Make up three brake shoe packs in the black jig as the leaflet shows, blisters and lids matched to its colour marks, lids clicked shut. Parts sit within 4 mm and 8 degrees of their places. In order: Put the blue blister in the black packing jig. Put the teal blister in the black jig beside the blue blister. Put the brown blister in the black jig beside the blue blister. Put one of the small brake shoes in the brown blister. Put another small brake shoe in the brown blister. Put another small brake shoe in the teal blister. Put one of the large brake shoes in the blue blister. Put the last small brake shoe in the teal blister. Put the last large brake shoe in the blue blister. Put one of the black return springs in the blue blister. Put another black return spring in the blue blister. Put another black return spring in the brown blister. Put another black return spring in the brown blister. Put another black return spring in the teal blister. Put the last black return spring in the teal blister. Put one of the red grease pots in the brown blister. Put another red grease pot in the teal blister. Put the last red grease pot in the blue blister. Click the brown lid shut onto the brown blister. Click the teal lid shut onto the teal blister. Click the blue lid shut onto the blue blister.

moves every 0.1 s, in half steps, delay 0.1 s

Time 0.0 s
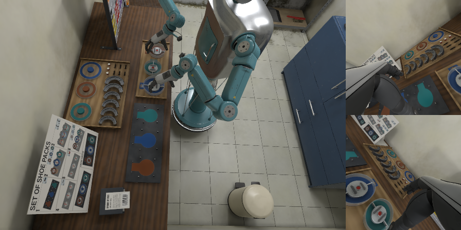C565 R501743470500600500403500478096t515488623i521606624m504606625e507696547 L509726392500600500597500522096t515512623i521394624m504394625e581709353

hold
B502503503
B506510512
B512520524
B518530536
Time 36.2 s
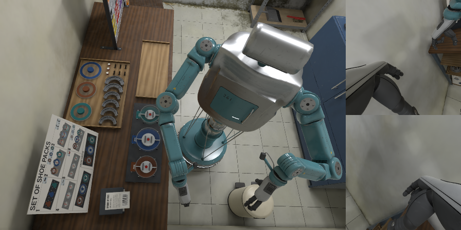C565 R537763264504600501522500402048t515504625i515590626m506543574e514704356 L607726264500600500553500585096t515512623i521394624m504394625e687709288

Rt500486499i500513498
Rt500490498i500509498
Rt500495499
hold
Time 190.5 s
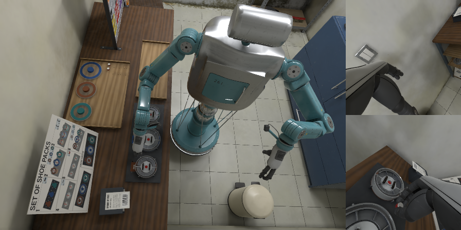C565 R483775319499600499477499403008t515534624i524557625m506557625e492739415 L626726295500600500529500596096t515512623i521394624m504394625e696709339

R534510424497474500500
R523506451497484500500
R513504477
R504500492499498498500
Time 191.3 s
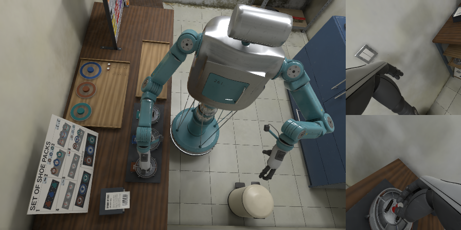C565 R491778302500600498497498400008t515534624i524557625m506557625e495736398 L626726295500600500529500596096t515512623i521394624m504394625e696709339

R500520500501500502500
R500516500
R499510498
hold
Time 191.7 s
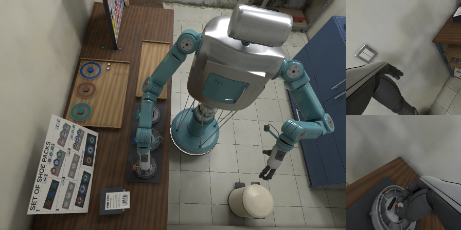C565 R491782302499600499497499400008t515534624i524557625m506557625e496736398 L626726295500600500529500596096t515512623i521394624m504394625e696709339

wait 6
Rt500505498i499498499m500498499
Rt500499500i500499500m500499500
Ri500501500m500501500
Rt500499500i500502500m500502500
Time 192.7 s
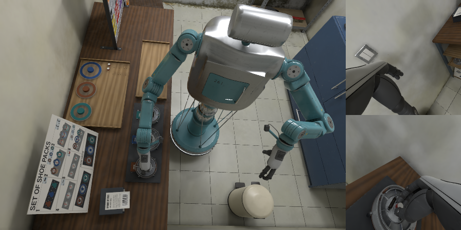C565 R491782302499600499497499400010t515533624i524557625m506557625e496736398 L626726295500600500529500596096t515512623i521394624m504394625e696709339

Rt500499500i500503500m500503500
Rt500498500i500503500m500504500
Rt500497500i500503500m500504500
Rt500499500m500504501
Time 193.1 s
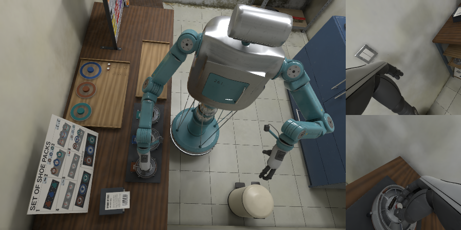C565 R491782302499600499497499400014t515531624i524560625m506560625e496736398 L626726295500600500529500596096t515512623i521394624m504394625e696709339

Ri500502500
Ri500502500
R500492500m500501500
R500476500
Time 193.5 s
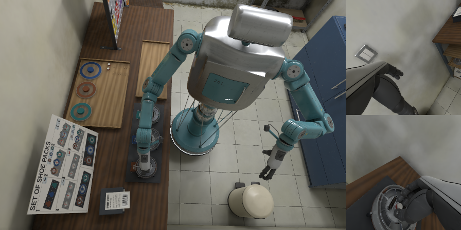C565 R491782302499600499497499400018t515530624i524563625m506563625e496736398 L626726295500600500529500596096t515512623i521394624m504394625e696709339

R485466517500502500500
R463466547500508500500
R446474573500512500500t500499500
R436484589500512500500
